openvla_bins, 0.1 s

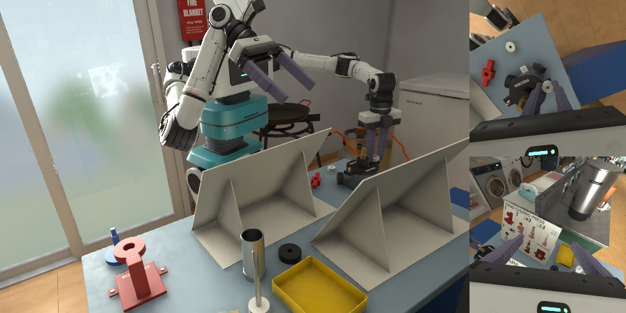R 142 -154 709, 67 71 -21, -61 37 -70, 128. L 495 1 1079, 8 91 41, 97 -16 16, 29. Base. Camera 574, -8 -91 -41

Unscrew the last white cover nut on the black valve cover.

128 128 128 128 128 128 255 128 128 128 127 119 124 46 128 128 128
